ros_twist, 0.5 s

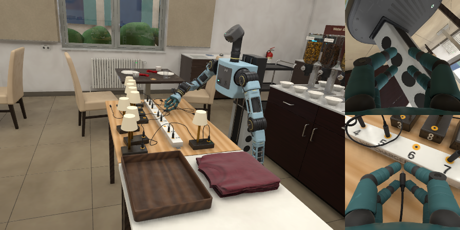R 475 -119 859, 70 38 -61, 49 -87 1, 3, tips 18 -10 131, 19 10 131, -19 12 132, -19 -12 132. L -26 223 473, -10 -77 -63, 66 -53 53, 17, tips 19 17 131, 19 -17 131, -19 -16 131, -19 17 131. Base. Camera 966 1540 1465, -29 -89 -36, -96 28 7

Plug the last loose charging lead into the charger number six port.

right_twist: {linear: {x: 0.020, y: 0.016, z: 0.012}, angular: {x: -0.25, y: 0.29, z: 0.60}}
right_gripper: {position: 0.003}
right_thumb: {thumb_x: 0.000, thumb_y: 0.000, thumb_z: 0.000}
right_index: {index_x: 0.000, index_y: 0.000, index_z: 0.000}
right_middle: {middle_x: 0.000, middle_y: -0.004, middle_z: -0.002}
right_ring: {ring_x: 0.000, ring_y: 0.005, ring_z: -0.003}
left_twist: {linear: {x: 0.001, y: 0.000, z: 0.000}, angular: {x: 0.00, y: 0.00, z: 0.00}}
left_gripper: {position: 0.018}
left_thumb: {thumb_x: 0.000, thumb_y: 0.000, thumb_z: 0.000}
left_index: {index_x: 0.000, index_y: 0.000, index_z: 0.000}
left_middle: {middle_x: 0.000, middle_y: 0.000, middle_z: 0.000}
left_ring: {ring_x: 0.000, ring_y: 0.000, ring_z: 0.000}
cmd_vel: {linear: {x: 0.000, y: 0.000}, angular: {z: 0.000}}
